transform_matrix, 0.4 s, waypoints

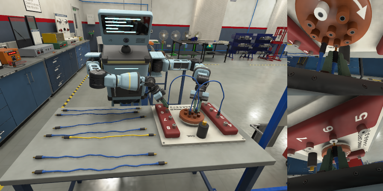R 380 257 120, 13 61 -79, -98 20 0, 14. L 471 428 124, 54 -31 -78, 50 86 0, 14. Base. Camera 1205 -37 604, -89 14 -44, 15 99 3
right matrix: -0.157 -0.980 0.126 0.380 -0.769 0.201 0.606 0.257 -0.619 -0.002 -0.785 0.120; gripper: 0.014
left matrix: -0.676 0.503 0.539 0.471 0.395 0.864 -0.311 0.428 -0.622 0.003 -0.783 0.124; gripper: 0.014
base: 0.000 0.000 0.000

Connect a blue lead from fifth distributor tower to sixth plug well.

right matrix: -0.157 -0.980 0.126 0.380 -0.769 0.201 0.606 0.258 -0.619 -0.002 -0.785 0.111; gripper: 0.000
left matrix: -0.676 0.502 0.539 0.471 0.395 0.865 -0.310 0.429 -0.622 0.003 -0.783 0.115; gripper: 0.000
